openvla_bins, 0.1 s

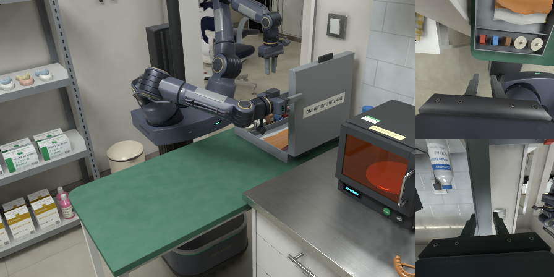R 295 -149 1315, 82 -32 47, -56 -32 77, 37. L 285 -306 1739, 7 88 48, -83 32 -47, 27. Base. Camera 804, -6 -87 -48

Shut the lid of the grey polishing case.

127 127 130 127 130 127 86 128 128 128 128 128 128 63 128 128 128
